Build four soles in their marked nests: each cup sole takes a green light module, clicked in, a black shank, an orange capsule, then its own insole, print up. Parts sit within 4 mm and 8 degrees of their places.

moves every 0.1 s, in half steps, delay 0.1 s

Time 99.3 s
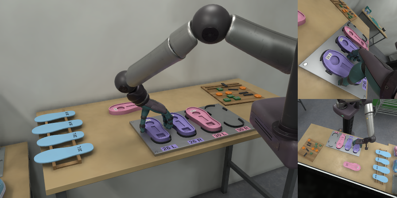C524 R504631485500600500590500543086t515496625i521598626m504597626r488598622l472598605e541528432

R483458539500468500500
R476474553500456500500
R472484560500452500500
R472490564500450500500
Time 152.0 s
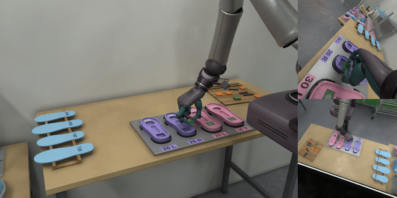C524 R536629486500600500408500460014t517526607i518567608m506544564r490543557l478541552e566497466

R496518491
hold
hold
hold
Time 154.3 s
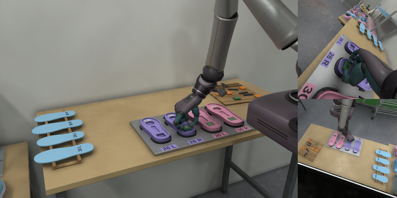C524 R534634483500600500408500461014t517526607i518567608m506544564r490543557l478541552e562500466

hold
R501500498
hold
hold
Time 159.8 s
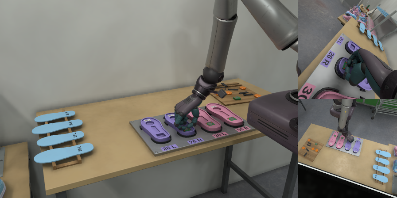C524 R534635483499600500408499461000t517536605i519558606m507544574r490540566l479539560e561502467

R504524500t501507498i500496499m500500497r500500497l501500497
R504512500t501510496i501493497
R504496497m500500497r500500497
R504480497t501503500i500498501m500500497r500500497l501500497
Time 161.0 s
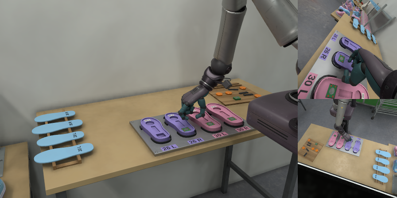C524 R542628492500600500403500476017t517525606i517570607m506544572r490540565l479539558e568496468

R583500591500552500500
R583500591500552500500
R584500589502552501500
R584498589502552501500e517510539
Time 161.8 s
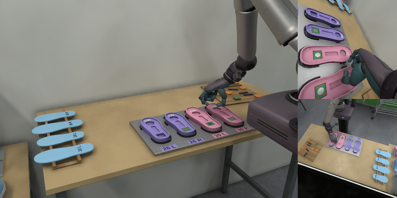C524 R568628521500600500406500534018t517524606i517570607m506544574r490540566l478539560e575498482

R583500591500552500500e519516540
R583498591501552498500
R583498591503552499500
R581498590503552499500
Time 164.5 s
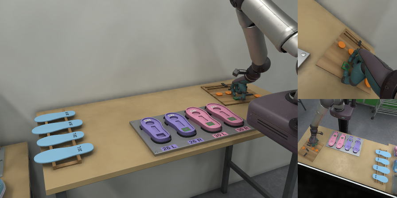C524 R607638566500600500470500595018t517524606i517570607m506544574r490540566l478539560e582515505

hold
hold
Rt501505500i501495500
hold
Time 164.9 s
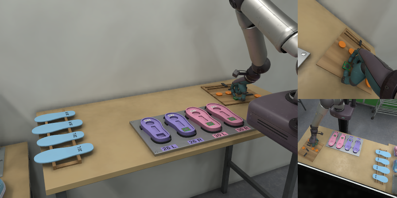C524 R607639566500600500470500595018t517524606i517570607m506544574r490540566l478539560e582515506

Rt500504500i500495500
Ri500495500
Rt499498500i500499500
Rt500500499i501497499m500500498r500500497l500500498
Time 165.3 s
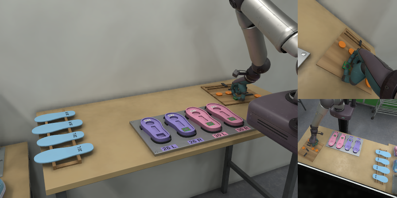C524 R607639566500600500470500595012t517528607i517565608m506544574r490540566l478539560e582515506

R503494499t500502498m500500497l501500497
R501474498t501504499i501496499m500500497r500500497
R495450493m500500497r500500497l501501498
R472436469t500504499i500495498m500500497r500500497l500500498e493440446
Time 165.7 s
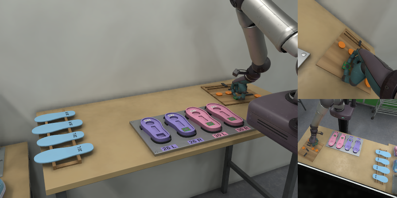C524 R607638566500600500470500595012t517528606i518565608m506544571r490540563l479539557e582514505

R442440439500498500500m500500497r500500497l500500498e473434424
R415458413m500500497r500500497l500500498e452446412
R400478400498496499500e441460408
R395492395498496499500t500504498m500500497r500501498l500501498
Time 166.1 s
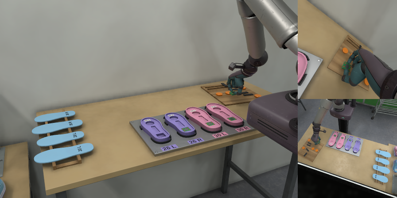C524 R598628556500600500469500595011t518528607i517564608m506544567r490540559l479540554e580505495

R394498394
R395500392500496500500
R395500392500496500500r499501499
R397500392500496500500e442494382
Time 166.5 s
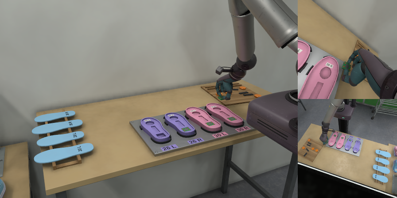C524 R580628540500600500467500595011t518528607i517564608m506544564r490541558l478541552e569501480

R396498393500496500500e447498376
R396498393e454500370
R396498393500496500500e465502367
R396500393e475504366
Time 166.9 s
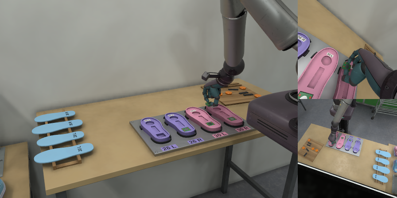C524 R563628523501600500466500594011t518528607i517564608m506544564r490542557l478541552e560500460

R396500393499496502500e483508363
R395500392499496502500
R395498392
R396498393500496500500
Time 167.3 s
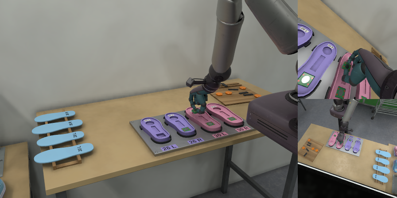C524 R545628506500600500464500593011t518528607i517564608m506544564r490542557l478541552e556501438

R396498393500496500500
R396500393
R395500392500496500500
R395502395
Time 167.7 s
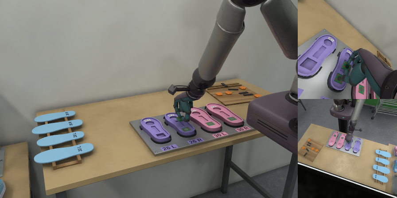C524 R530628491500600500462500593011t518528607i517564608m506544564r490542557l478541552e557504418

R400506400500496500500
R420514420
R445524443499496502500
R473526470
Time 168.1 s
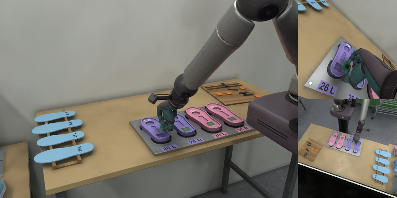C524 R513629474501600501460500592011t518528607i517564608m506544564r490542557l478541552e560510403

R489522487
hold
R500506500
hold
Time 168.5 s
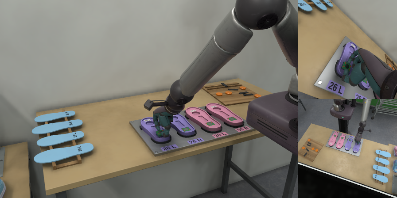C524 R510633471500600500459500591011t518528607i517564608m506544564r490542557l478541552e558514400

hold
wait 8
R504500502
R504500505
hold
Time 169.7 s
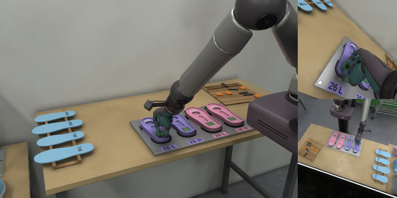C524 R510633471500600500459500591011t518528607i517564608m506544564r490542557l478541552e558515401

R504502502
R502504501
hold
R502506501
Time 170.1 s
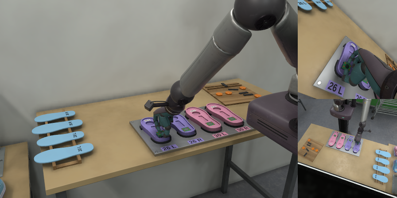C524 R510634472500600500459500591011t518528607i517564608m506544564r490542557l478541552e558515401

hold
R503504499
hold
hold
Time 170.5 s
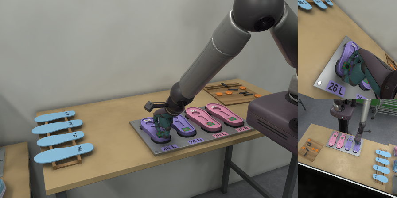C524 R510634472500600500459500591011t518528607i517565608m506544564r490542557l478541552e557515401

hold
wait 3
Rt500502499i501497499
Rt500499500i500499500
Rt500498500i500502500
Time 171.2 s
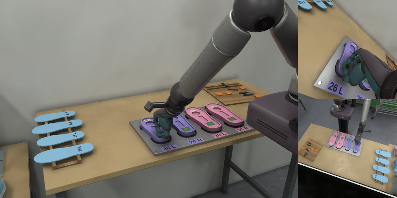C524 R510634472500600500459500591011t518528607i517565608m506544564r490542557l478541552e557516401

Rt499496501i499504500
Rt500498500
Rm500500501r500500501l500500501
R502494501m500500502r500499502
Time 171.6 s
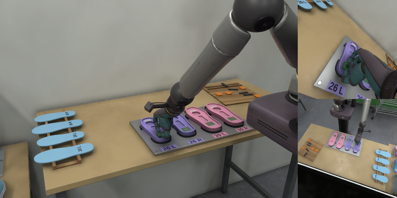C524 R510634472500600500459500591016t517525607i517569608m506544564r490542557l478541552e557516401

R502486501m500499505l500500502
R502482501m500500506r500500502
R503486499m500500506r500500502l501498503
Rt499500500m500500504r500500502l501498503
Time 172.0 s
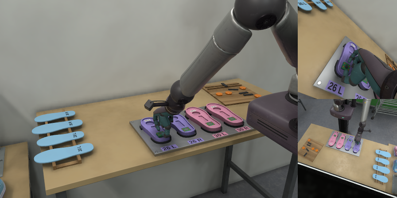C524 R510633472500600500459500591016t518525607i517569608m506544570r490541560l478541554e558515401

Rm500500503r500500502l501499503
Rr500500502
Rt501505500i501494500r500499504l500500503
Rt501505500
Ri501494500
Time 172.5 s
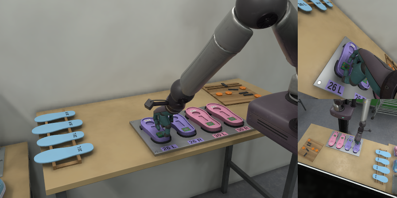C524 R510632472500600500459500591014t517526607i517568608m506543574r490541564l479539558e558514401

Ri501494500
Rt500501500
Rt500502500i500497499
Rt500503500
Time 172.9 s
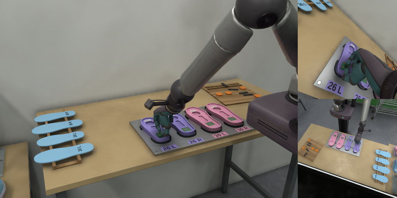C524 R510632472500600500459500591006t518531607i519560609m506543574r490540566l478539560e558514401

Rt500504500
Rt500501499i500498499l501500499
Rt500502500i500500501l501500500
Rt500501499i500498499
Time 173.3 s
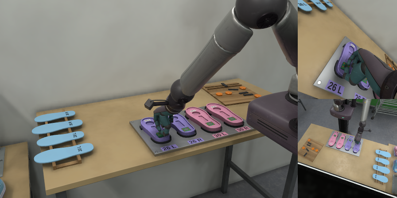C524 R510632472500600500459500591002t518534606i518558607m506543574r490540566l479539559e558514401

Rt499500500i500501500
Rt500501500
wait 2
R503504499
R504510500
R504516500
R502518501
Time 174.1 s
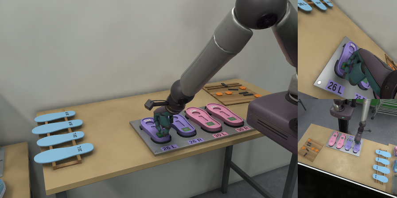C524 R510633472500600500459500591001t518536606i518559608m506544574r490540566l479539560e558514401

R502522501
R502526501i500500501
R503530499i500500501
R503532499t500503499i500497499m500500499r500500499l500501499
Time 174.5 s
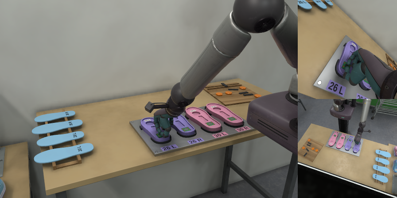C524 R510635472499600500460500591000t518536605i519558606m506544574r490540566l479539560e557516400

R503530499t501507497i501493497m500500497r500500497l500500497
R503524499t501508497i501492497
R504510497m500500497r500500497l501500497
R504494497501500498500t500494504i498506505m500500502r500500502l500500502
